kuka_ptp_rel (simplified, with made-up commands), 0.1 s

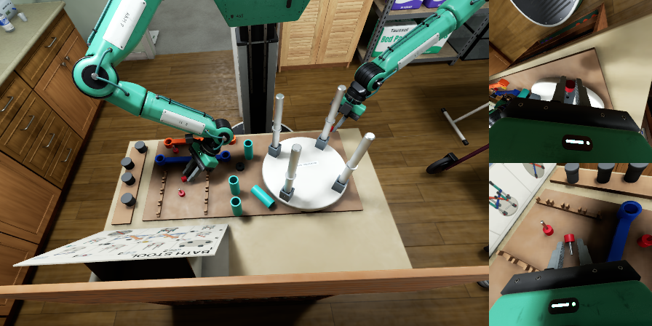R joints 61 36 -119 103 25 -100 -26, 465 -313 28, 36 -68 -64, -88 -47 0, 27. L joints 46 70 -101 126 37 -33 36, 337 237 66, 19 -43 -88, 64 73 -21, 19. Torso joints 777. Base. Camera 916 -107 766, -54 0 -84, 8 100 -5

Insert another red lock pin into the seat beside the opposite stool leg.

R: GRIP(36.0)
L: GRIP(0.0)
